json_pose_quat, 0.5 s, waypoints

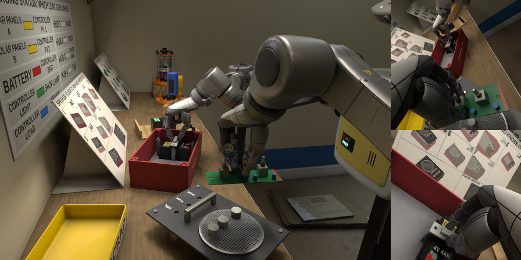R 619 -236 903, 9 -2 -100, 97 -22 9, 6, tips 17 39 133, 27 60 135, 6 62 136, -11 46 60. L 491 184 1014, 0 0 -100, -34 94 0, 8, tips 17 -39 133, 26 -65 135, 7 -61 134, -11 -46 60. Base. Camera 615 645 1271, -7 -93 -36, -100 6 2
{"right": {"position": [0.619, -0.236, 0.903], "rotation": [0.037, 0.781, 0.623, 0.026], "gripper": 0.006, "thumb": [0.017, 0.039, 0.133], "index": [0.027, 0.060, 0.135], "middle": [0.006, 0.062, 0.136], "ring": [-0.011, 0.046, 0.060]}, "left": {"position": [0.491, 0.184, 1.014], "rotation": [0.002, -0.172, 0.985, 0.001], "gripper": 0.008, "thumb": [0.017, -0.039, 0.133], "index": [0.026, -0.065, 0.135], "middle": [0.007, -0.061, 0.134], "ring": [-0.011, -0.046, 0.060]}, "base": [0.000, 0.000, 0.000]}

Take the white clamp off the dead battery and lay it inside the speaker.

{"right": {"position": [0.620, -0.235, 0.907], "rotation": [0.036, 0.781, 0.624, 0.026], "gripper": 0.000, "thumb": [0.019, 0.062, 0.124], "index": [0.023, 0.046, 0.129], "middle": [0.006, 0.047, 0.128], "ring": [-0.011, 0.047, 0.060]}, "left": {"gripper": 0.000, "thumb": [0.013, -0.055, 0.127], "index": [0.023, -0.049, 0.129]}}
